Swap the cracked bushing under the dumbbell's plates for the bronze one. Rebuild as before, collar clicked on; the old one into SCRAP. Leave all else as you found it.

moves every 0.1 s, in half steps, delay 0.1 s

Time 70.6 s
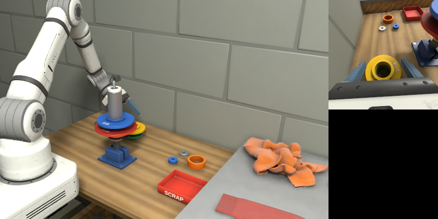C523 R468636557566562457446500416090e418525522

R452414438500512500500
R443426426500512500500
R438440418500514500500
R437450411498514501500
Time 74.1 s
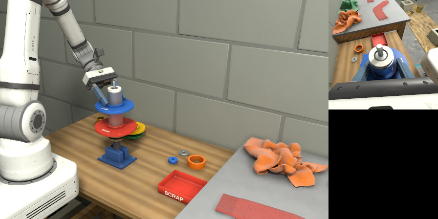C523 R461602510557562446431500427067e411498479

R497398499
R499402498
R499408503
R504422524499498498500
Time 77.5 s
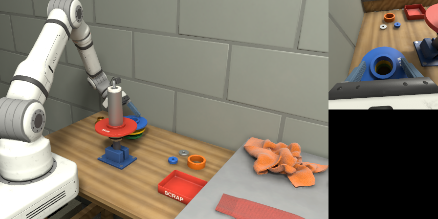C523 R470643559567562459449500414090e419532528

R492448490500502500500
R483436481500506500500
R469424463500510500500
R458422446500512500500
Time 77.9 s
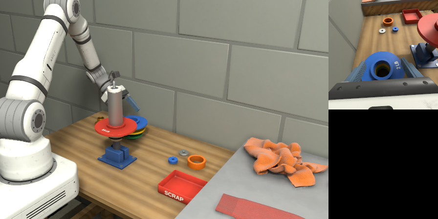C523 R468635557567562458447500415090e418526523

R447428431500514500500
R442438424500514500500
R439452417500514500500
R441466410498514501500
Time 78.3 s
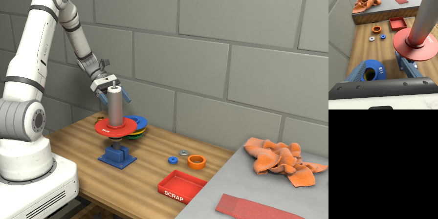C523 R457619543562562452439500421090e411512507

R449486409498514501500
R461504412498512501500
R489516427499510498500
R516522439
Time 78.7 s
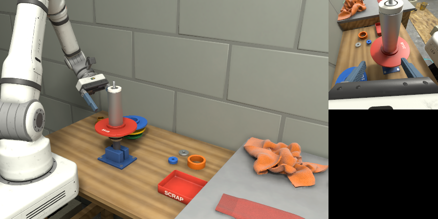C523 R449617527559562448434500425090e409507500

R541526448500504500500
R552528448
R546524455
R534518466
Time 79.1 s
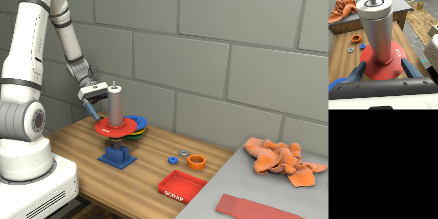C523 R455622515557562446431500427090e412506498

R520512481
R514506488500500500460
R508502492500500500460
R503500497500500500460
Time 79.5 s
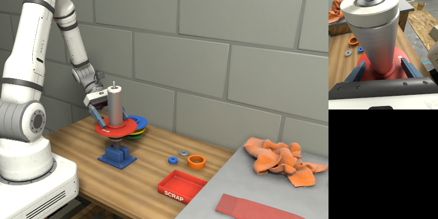C523 R460624510557562446431500427090e416507498

R500500500500500500460
R500500500500500500460
R499500498500500500490
R499500498500500500490
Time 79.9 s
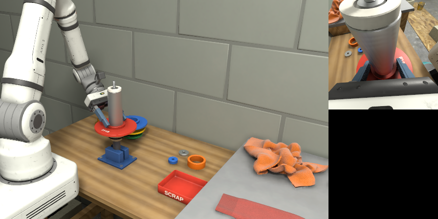C523 R461624510557562446431500427067e416507498

R499500498500500500490
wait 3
R499484498
R499464498
R499432498
R497410499
